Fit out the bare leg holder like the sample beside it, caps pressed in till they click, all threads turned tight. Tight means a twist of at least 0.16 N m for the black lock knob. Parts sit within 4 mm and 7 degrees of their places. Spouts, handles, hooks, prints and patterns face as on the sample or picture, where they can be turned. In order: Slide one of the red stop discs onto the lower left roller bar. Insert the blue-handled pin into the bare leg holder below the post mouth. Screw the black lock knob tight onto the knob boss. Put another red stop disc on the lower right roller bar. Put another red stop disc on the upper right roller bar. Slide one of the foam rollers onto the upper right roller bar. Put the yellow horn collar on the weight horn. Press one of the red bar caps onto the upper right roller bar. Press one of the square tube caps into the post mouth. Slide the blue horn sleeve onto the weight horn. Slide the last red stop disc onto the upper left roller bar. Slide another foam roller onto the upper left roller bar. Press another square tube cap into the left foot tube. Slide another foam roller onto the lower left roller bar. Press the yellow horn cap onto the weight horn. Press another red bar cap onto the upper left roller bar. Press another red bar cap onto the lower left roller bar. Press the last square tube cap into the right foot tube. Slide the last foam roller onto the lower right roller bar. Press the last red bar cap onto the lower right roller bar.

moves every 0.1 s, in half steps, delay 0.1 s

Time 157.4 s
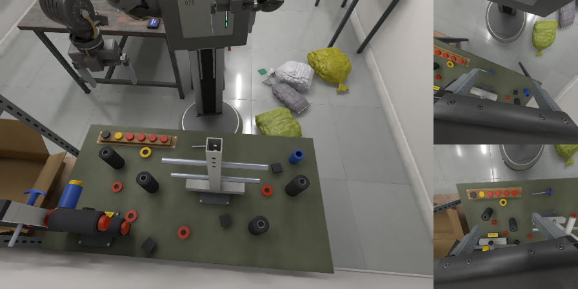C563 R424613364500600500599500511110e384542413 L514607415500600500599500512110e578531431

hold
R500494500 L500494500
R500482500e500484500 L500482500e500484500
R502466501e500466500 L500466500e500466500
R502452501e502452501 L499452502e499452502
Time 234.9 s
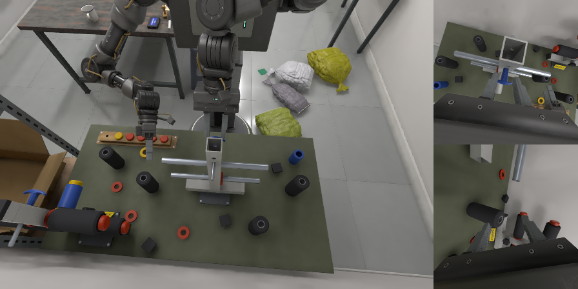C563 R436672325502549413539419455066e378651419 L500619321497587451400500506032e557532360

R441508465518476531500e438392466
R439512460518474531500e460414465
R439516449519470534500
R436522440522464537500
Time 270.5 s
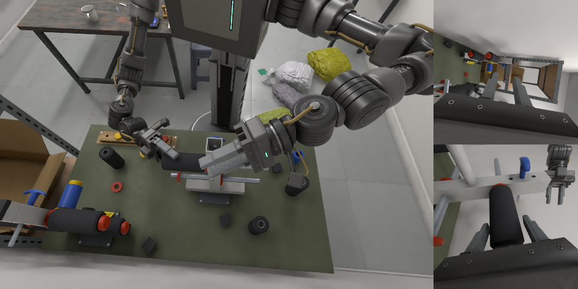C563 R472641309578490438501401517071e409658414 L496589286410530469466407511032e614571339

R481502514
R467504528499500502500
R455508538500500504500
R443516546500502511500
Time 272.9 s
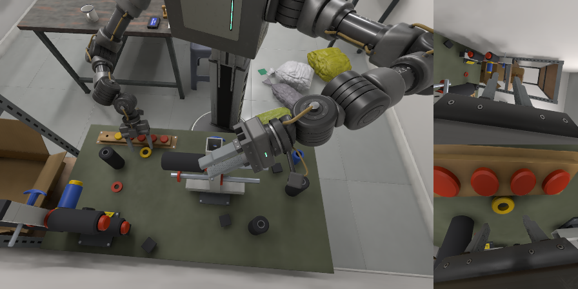C563 R418703351510586451598500519071e376648438 L495589286410530469466407511032e613571339

hold
R500500500
R500508500
R500520500
R502534501502500501500
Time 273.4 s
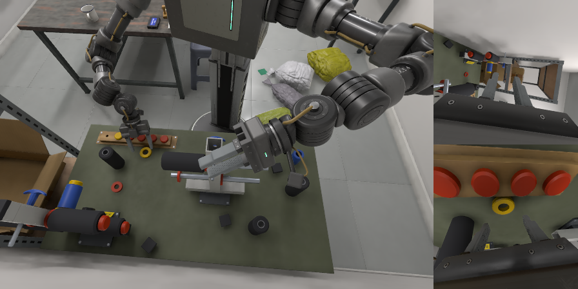C563 R418703351510586451598500519071e376648438 L495589286410530469466407511032e613571339

R500546500
R500546500
R502538501
R500522500
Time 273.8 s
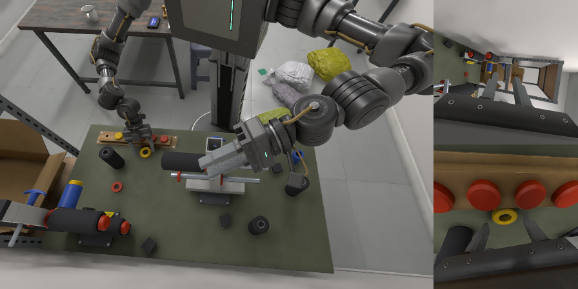C563 R418712351510587452598500519071e378652440 L495589286410530469466407511032e613571339

hold
hold
hold
R500500500500500500460
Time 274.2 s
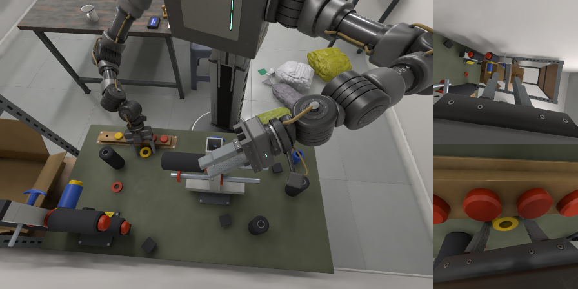C563 R418715351510587451598500519071e379653440 L495589286410530469466407511032e613571339

R500500500500500500460
R500500500500500500460
R500498500500500500460
R500498500500500500490
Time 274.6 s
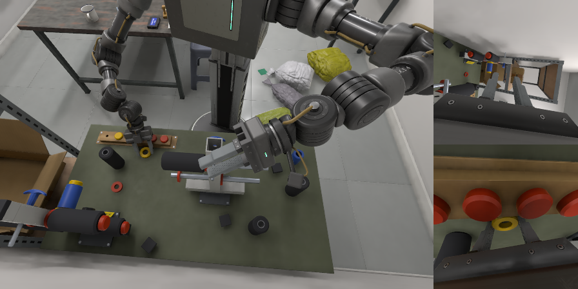C563 R418715351510587451598500519052e379653440 L495589286410530469466407511032e613571339

R500498500500500500490
R502494501500500500490
R502482501
R512462498494496500500e487488499
R526440495485492500500e484488507
